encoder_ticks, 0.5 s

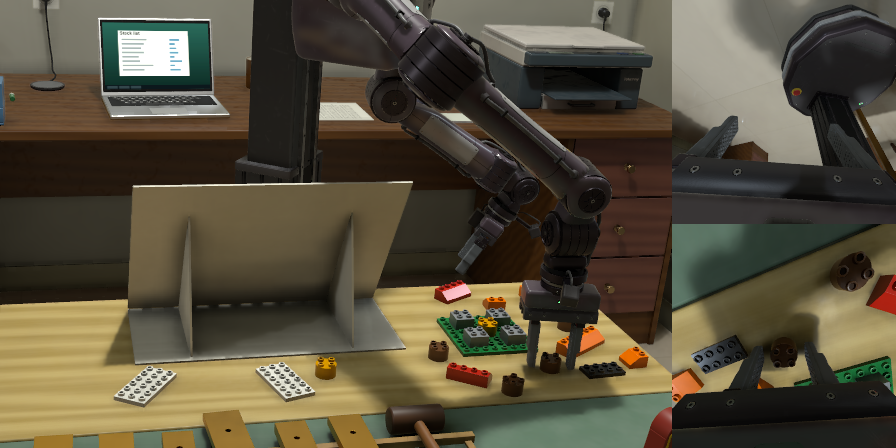R joints 67 40 -108 75 -53 -9 14, 475 -263 758, 1 0 -100, -94 -35 0, 49. L joints -12 -3 29 73 9 -91 -28, 185 349 643, -46 -19 -87, 21 -97 10, 110. Torso joints 811. Base. Camera 642 -1711 1472, -33 88 -34, 93 37 6
2810,2509,821,2896,1440,1947,2202,49,1907,2019,2378,2880,2145,1015,1729,110,811,0,0,2048

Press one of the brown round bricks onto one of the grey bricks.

2810,2510,822,2899,1440,1945,2203,0,1907,2019,2378,2880,2145,1016,1729,110,811,0,0,2048
